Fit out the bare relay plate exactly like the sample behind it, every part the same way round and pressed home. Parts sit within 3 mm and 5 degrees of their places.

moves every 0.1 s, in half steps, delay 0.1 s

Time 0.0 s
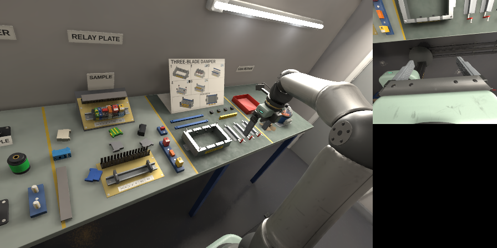C540 R599614392500600500585500553110e583538304

hold
R487500501
R466498504
R434510509502498501500
R405528513505496503495
R389540514506496506500
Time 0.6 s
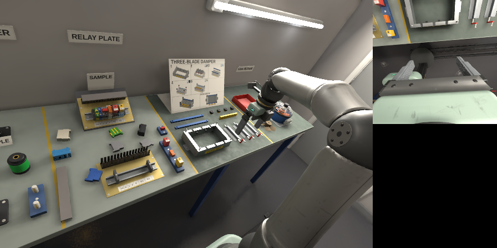C540 R585617394499600502584500555105e581538305

R386542515506496506495
R386544515506494506500
R385544514506494506494
R386544515506494506500
R387544513507494504495
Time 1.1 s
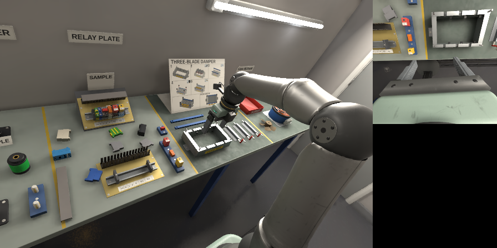C540 R553630398493600507581501559094e575540311

R386542515507496504500
R386542515507496507494
R386544515507494507500
R387544513506494506495
R386544515507494504500
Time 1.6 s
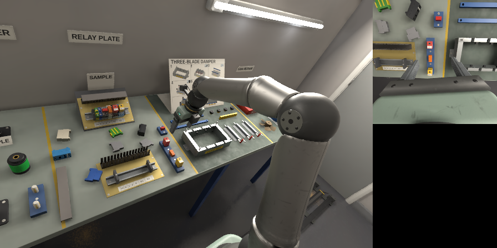C540 R521642402488599512578502563078e564545322

R388542516507494504495
R386542515507496507500
R386544515507496507495
R386544515507494504500
R386544515507494504500
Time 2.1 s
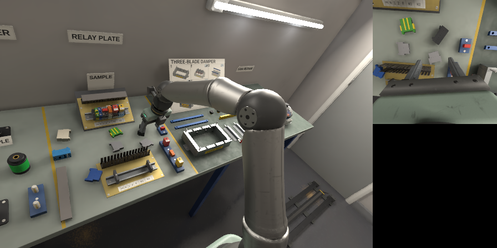C540 R489654407483597517574501567068e548556333

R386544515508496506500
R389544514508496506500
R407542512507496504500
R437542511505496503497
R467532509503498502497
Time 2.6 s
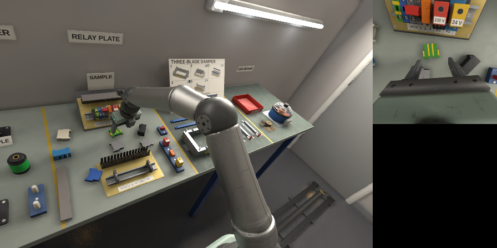C540 R462666410479595522572500570065e531571339

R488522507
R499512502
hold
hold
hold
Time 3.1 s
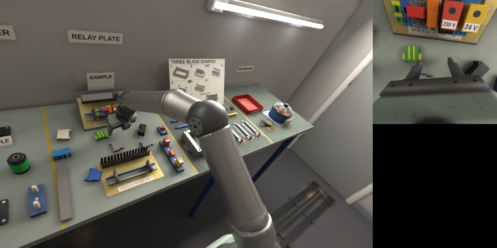C540 R461670411478595522572500570065e530573340

hold
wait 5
R488490492500504500500
R473482479500508500500
R447478460500516500500
R433484450500522500500
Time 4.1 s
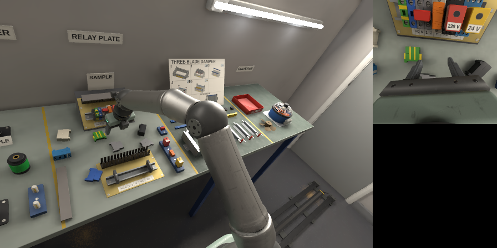C540 R456667408479595523575500566065e526573336

R443500459500518500500
R467516480500510500500
R487520494500504500500
R496516499
R499506502
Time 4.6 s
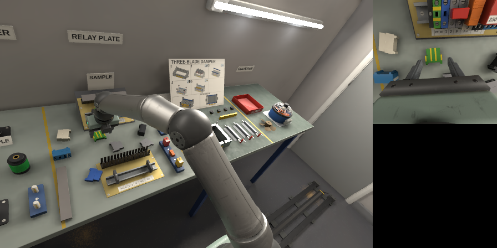C540 R446669400482595525582500557065e519577332

hold
hold
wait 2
R499512502
R496522502500502500500
R496524502
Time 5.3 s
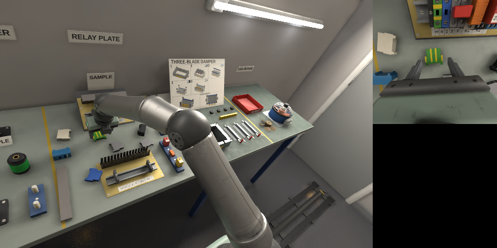C540 R445671401482595525582500557065e518578332

R499520502
R499512502
R499506502500500500474
hold
R500502500
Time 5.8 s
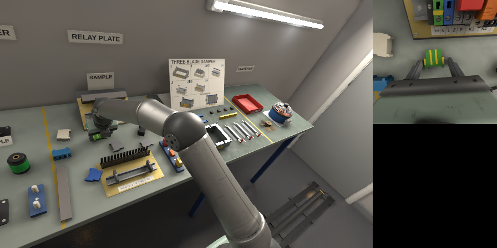C540 R445675401482595526582500557049e517580333

hold
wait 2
R500482500
R504462501498494499500
R524460507498472496500
R548474515494450494500
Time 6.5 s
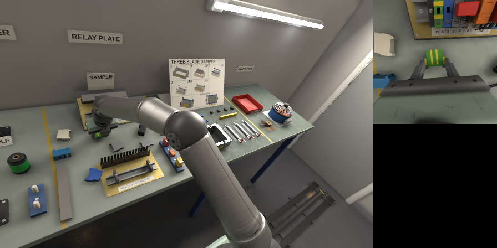C540 R446669401482595524579500561049e521576334

R557488516494440494500
R555494515495438497500
R555498515497438498500
R557500516498438499500
R555500515497436501500
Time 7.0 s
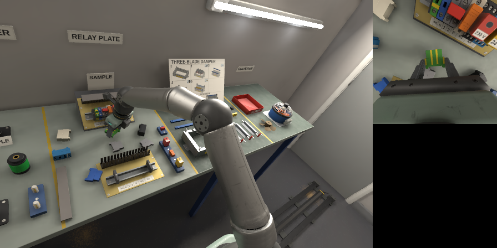C540 R461667406476597508533500594049e538573347

R557502516498436503500
R557504516498438506500
R553508514499440509500
R540518512500454507500
R528530509501470506500
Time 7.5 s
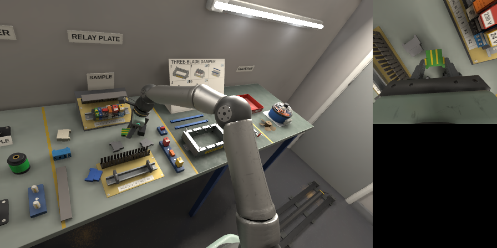C540 R476669410471595492475501597049e553576358

R511528502501486503500
R504522501500496500500
R500514500
hold
hold
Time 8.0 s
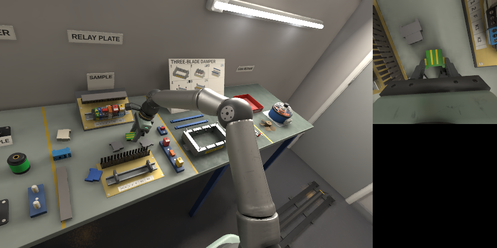C540 R479675411471595489466500594049e554578361

hold
R500500500500500500511
hold
hold
hold
R500502500503500488500
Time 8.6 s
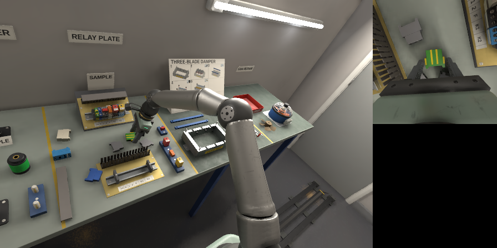C540 R479675411471595489466500594060e554578361

R500504500512500467500
R498502499518500452500
R500498500521500447500
R502498501521500447500
R500498500520500446500
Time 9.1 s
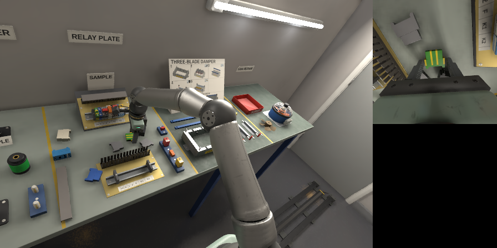C540 R479675411507600503466500594060e533582352

R500496500520500446500
R500496500520500446500
R502496501521500447500
R502500501521500447500
R500500500516500458500
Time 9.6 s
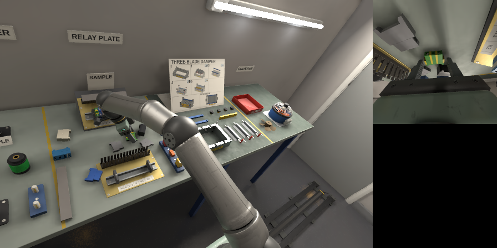C540 R479674411554582520466500594060e512601344

R498502499507500478500
hold
hold
hold
R502502501501498498500
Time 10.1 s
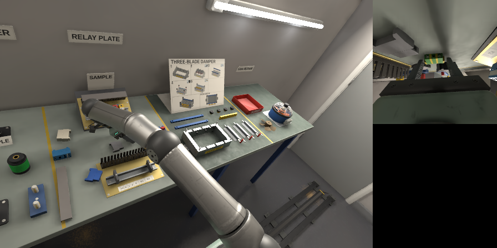C540 R479674411565572524466500594060e509607343

R502502501502498497480
hold
hold
hold
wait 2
R502478501
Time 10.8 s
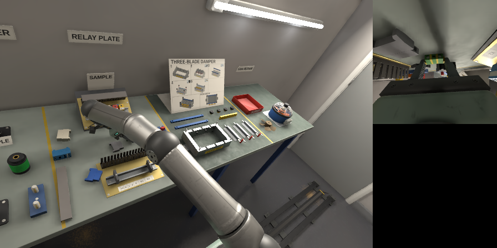C540 R479674411566571525465500594049e509607342

R501454498498500503500
R502432475488498518500
R503426449478498536500
R504444430471496550500
R502474422466496557500
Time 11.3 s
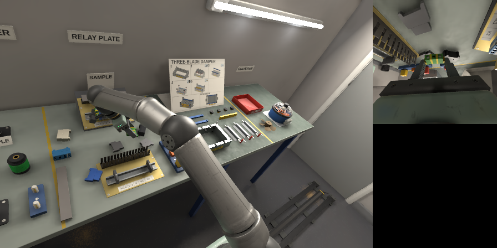C540 R480659401546587515462504592049e521581340

R503490417464496560500
R503494417466494561500
R501496419468494563500
R503500417468494563500
R504502418468494563500
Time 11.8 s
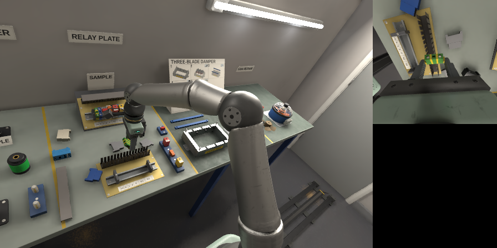C540 R481657378490599486453507588049e550558338

R501504419469494564500
R502508422470494562500
R503514425473496559500
R496526442480498547500
R490534462488498528500
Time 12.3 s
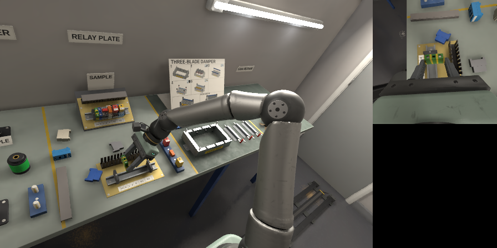C540 R481661358443574464447501585049e575559348

R487530479494500513500
R492518490
R496510495499500502500
hold
hold
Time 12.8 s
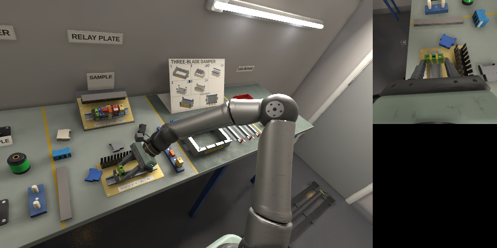C540 R479666355439569462447500585049e577564354

hold
hold
R496508499
R494514498
R497516498
R498514499
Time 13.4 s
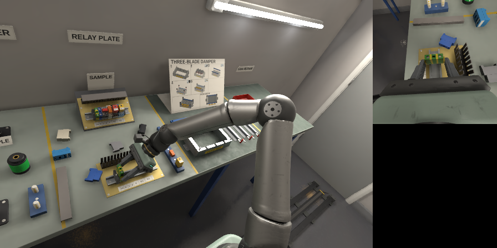C540 R478668355439569462447500585049e577566355

R497516498501500498500
R497518501502500497500
R496522499503500495500
R496526499504502493500
R494526498
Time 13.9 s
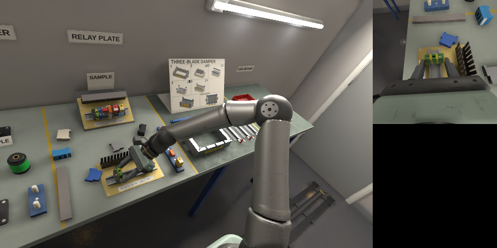C540 R478669354440570462447500584049e575566356

hold
hold
R497512501500502500500
R499500502498500503500
R499496502
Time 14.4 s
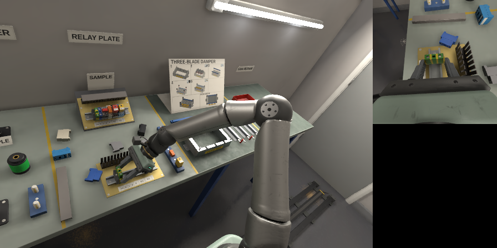C540 R478669354440570461446500584049e576567356

hold
hold
R499498502501502503510
hold
hold
R500502500499500502500
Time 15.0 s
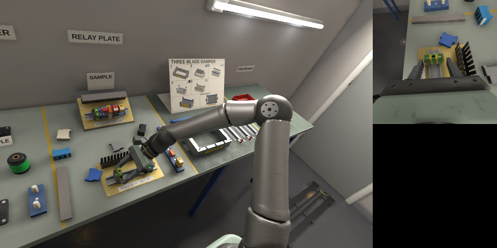C540 R478669354439569462447500585059e576567356

hold
hold
hold
hold
R508480503
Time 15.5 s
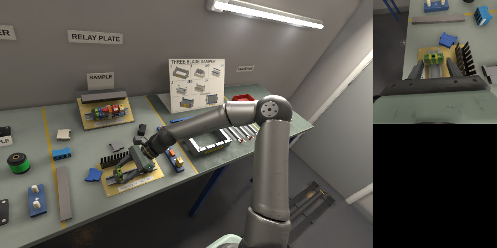C540 R478669354439569461447500585059e577567357

R512462508501502496500
R494454506502506475500
R468456500506512456503
R456470494510518446500e399458417
R453486495512520443500e402488441
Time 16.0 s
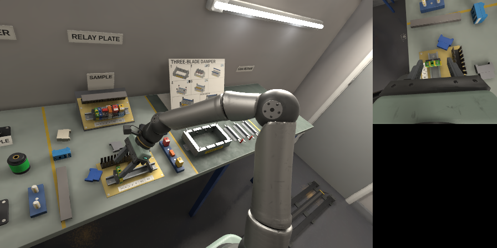C540 R473659355458585469456511589062e562555339

R449498497513522441500
R447500496517524442503
R449502497522526442500
R450504495524526444500
R448510494525526445500
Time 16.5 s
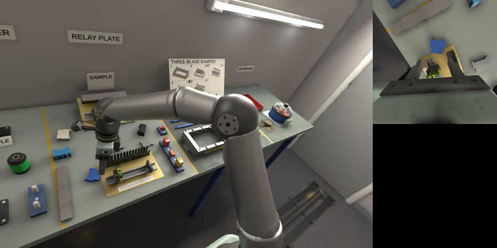C540 R459658354505599489485511598065e532562328

R450520495526524447500
R465534495521518461500
R482546495514510476500
R496538499508504488500
R500526500502502497500
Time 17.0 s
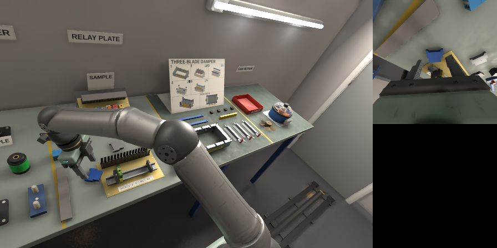C540 R451667353535593503501497600065e510580323

hold
hold
hold
hold
R500502500
hold
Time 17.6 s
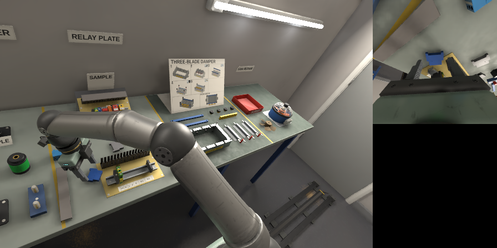C540 R452668353535594502502497600065e510581323

hold
hold
R503514502
R506526502
R506528502
R506522502
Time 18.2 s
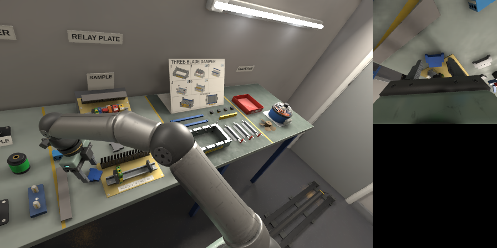C540 R452672354535594502501497600065e510582324

R504516501
R500508500500500500475
hold
hold
hold
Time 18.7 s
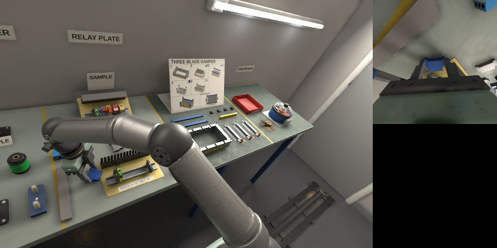C540 R453675354535593502501497600049e510582324

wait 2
R500482500
R498464499500504500500
R480464494498522506500
R465480488496540509500
R471510490496536507500
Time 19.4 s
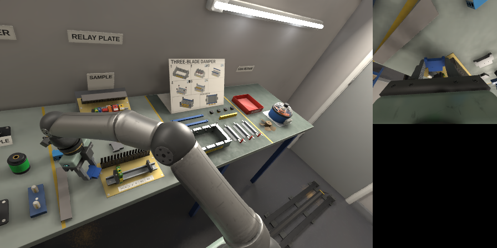C540 R450668353533595498513498599049e510582324

R483530493498520503500
R492532497499508502500
R498522499
R500514500
R500506500
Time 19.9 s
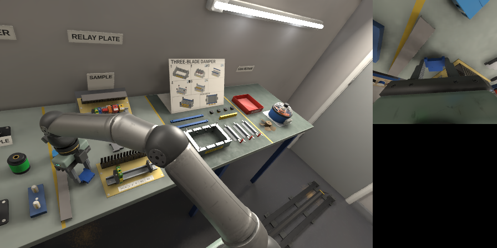C540 R447675351530595491527500596049e508586326

hold
hold
R500500500500500500511
hold
hold
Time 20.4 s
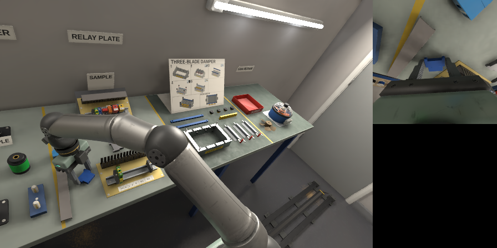C540 R447675351529595491527500596060e508586326

hold
R500502500504500512500
R500502500511500534500
R500500500514500548500
R497500501515500553500
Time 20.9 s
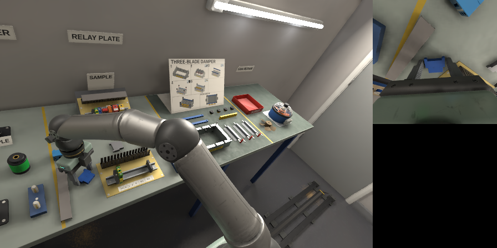C540 R447675351508600498527500596060e516574324

R499498502515500556500
R498494499514500555500
R497494501515500553500
R499496502515500553500
R497496501515500556500
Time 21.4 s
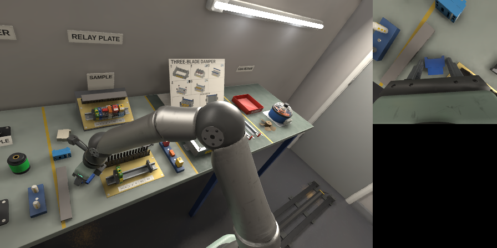C540 R446674351457590512527500596060e532559322

R498498503515500556500
R499498502511500541500
R500498500505500521500
hold
hold
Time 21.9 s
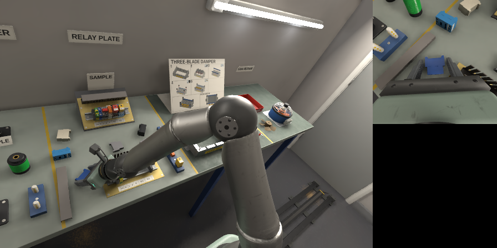C540 R446674352433571519527500596060e537558327

hold
R500498500
R501498498501500503480
R501498498
hold
hold
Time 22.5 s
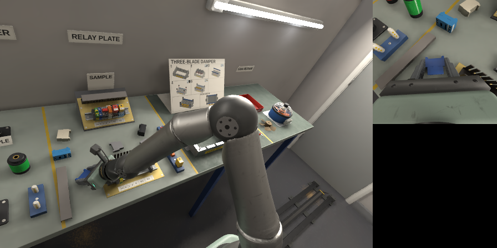C540 R446674351432571519527500596049e537558327

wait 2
R500478500
R500452500500502500500
R504418501494504501500
R509398501486508503500
R521414505469520503500
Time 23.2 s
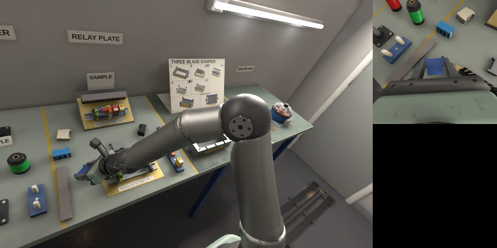C540 R447660352432571519530503595049e548551323

R528448505453530505500
R530472508446536505500
R532482507445538504500
R531490504445536504500
R533494505446536502500
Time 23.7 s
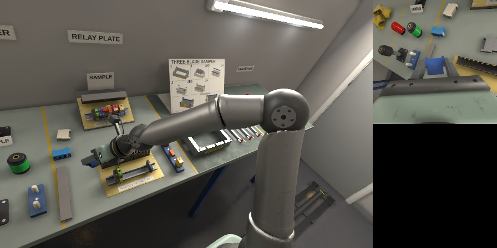C540 R455648353433574507556544570049e566550333

R533496508445538499500
R533498505446538498500
R532498507447536496500
R533500505447536493500
R533502508448538491500
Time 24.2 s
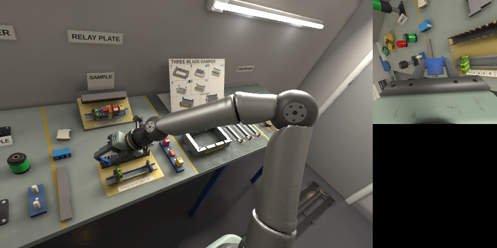C540 R464647355434575492573566516049e575552339

R533502508449538490500
R533502505447538489500
R533502505447538489500
R533504508448536487500
R532506507448536484500
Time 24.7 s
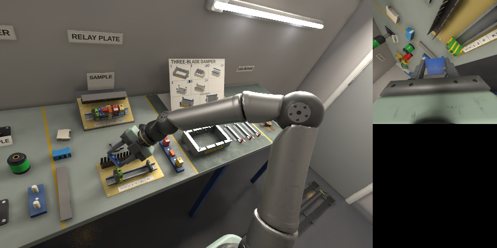C540 R474648356436573478574551456049e578552339

R533510505447536481500
R533516505450534481500
R530536506455532481500
R524556504461528483500
R508562498476516489500
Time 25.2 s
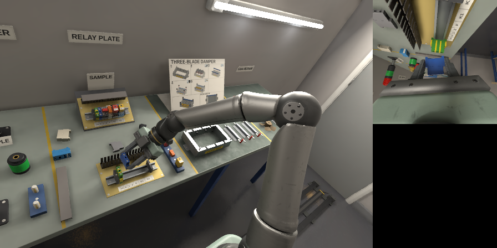C540 R482654358438570464557509419049e577556344

R494558494492506494500
R490540493
R493520496500500500500e499514519
R497508498
R500502500
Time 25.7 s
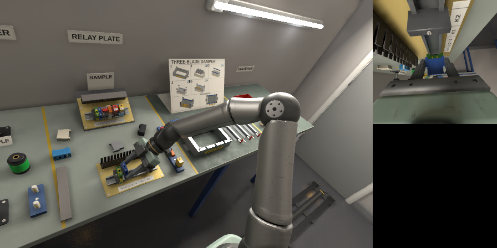C540 R482666357439569462553500415049e575562351

R499498497500500500500
R500498500
hold
R500500500
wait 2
R498506499501500498500
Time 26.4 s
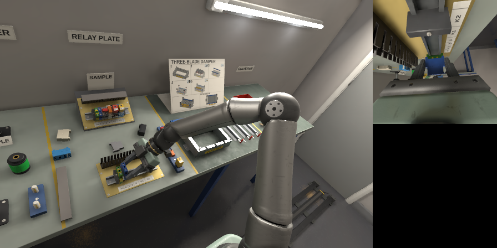C540 R481666356439569462553500415049e575561351

R497514498502500497500
R497516498
R498516499
R497516498501500498500
R498518499503500495500
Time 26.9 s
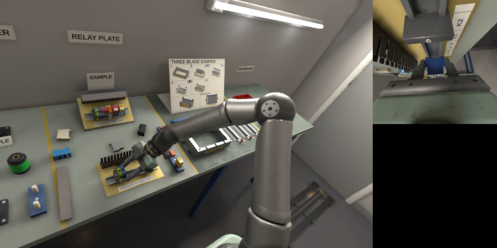C540 R481669356440571462553500415049e574563352

R497522498504500493500
R497528498
R497528498503502492500
hold
hold
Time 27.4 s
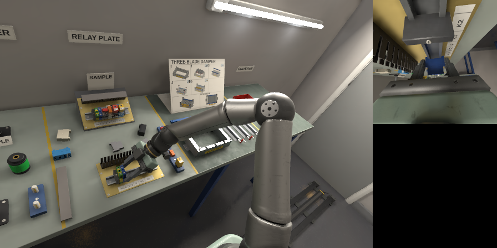C540 R481669356441571463553500415049e573563352

R498512499501500498500
R500500500499500502500
R500498500
R500496500
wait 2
R500498500499500502510
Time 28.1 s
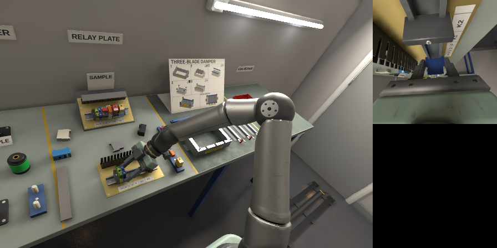C540 R481669356440571462553500415049e573563352

R500500500
hold
hold
hold
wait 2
R507480504
